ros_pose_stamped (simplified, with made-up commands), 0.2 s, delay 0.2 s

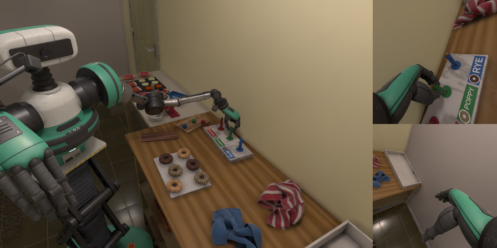R 446 -262 538, 0 0 -100, 100 0 0, 96, tips 15 -12 123, 21 106 124, 4 106 125, -13 107 122, -28 104 102. L 428 689 92, -1 2 -100, -97 -26 0, 7, tips 15 -35 124, 24 -58 125, 6 -57 125, -10 -41 58, -21 -40 53. Base. Camera 785 -367 841, -44 71 -55, 85 53 0
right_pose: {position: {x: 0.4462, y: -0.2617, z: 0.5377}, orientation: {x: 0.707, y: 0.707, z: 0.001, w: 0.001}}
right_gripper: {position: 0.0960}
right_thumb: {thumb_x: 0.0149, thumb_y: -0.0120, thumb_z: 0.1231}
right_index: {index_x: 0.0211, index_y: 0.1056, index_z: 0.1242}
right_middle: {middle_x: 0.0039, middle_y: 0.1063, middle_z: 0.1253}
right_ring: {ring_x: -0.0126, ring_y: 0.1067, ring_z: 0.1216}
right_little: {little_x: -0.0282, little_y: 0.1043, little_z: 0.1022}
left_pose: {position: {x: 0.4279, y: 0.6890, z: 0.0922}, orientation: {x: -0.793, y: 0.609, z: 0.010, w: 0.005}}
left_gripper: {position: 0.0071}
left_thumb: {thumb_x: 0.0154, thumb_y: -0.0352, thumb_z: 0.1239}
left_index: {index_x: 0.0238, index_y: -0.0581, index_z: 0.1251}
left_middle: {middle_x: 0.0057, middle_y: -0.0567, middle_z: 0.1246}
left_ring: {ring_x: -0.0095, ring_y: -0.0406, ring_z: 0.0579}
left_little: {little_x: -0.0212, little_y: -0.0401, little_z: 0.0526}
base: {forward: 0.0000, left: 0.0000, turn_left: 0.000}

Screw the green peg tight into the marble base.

right_pose: {position: {x: 0.4476, y: -0.2623, z: 0.5372}, orientation: {x: 0.707, y: 0.707, z: 0.001, w: 0.001}}
left_pose: {position: {x: 0.4284, y: 0.6884, z: 0.0928}, orientation: {x: -0.657, y: 0.754, z: 0.009, w: 0.005}}
left_gripper: {position: 0.0000}
left_thumb: {thumb_x: 0.0174, thumb_y: -0.0530, thumb_z: 0.1176}
left_index: {index_x: 0.0215, index_y: -0.0494, index_z: 0.1222}
left_middle: {middle_x: 0.0055, middle_y: -0.0497, middle_z: 0.1209}
left_ring: {ring_x: -0.0104, ring_y: -0.0424, ring_z: 0.0559}
left_little: {little_x: -0.0214, little_y: -0.0414, little_z: 0.0513}
base: {forward: 0.0000, left: -0.0001, turn_left: 0.000}
